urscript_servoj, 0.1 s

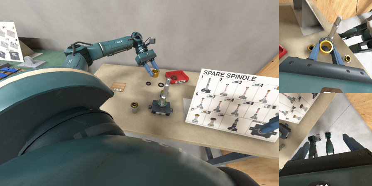R joints 110 44 -89 113 -71 98 -109, 387 -155 274, 0 0 -100, 0 -100 0, 110. L joints 74 70 -71 81 -44 87 -85, 457 322 208, -5 -78 -62, -100 7 -1, 39. Torso joints 337. Base. Head 46 46. Camera 85 58 505, 48 50 -72, 72 -69 0
servoj([1.9196, 0.7637, -1.5454, 1.9762, -1.2315, 1.7109, -1.9005]) # right
rq_move(0) # right
servoj([1.2944, 1.2284, -1.2459, 1.4107, -0.7742, 1.5244, -1.4799]) # left
rq_move(165) # left
set_torso([0.337])
set_base([0.000, 0.000, 0.0000])
set_head([0.8039, 0.8031])

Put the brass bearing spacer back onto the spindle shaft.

servoj([1.3736, 1.2427, -1.2269, 1.5218, -0.7570, 1.5154, -1.3379]) # left
rq_move(255) # left
set_base([0.000, 0.000, 0.0002])
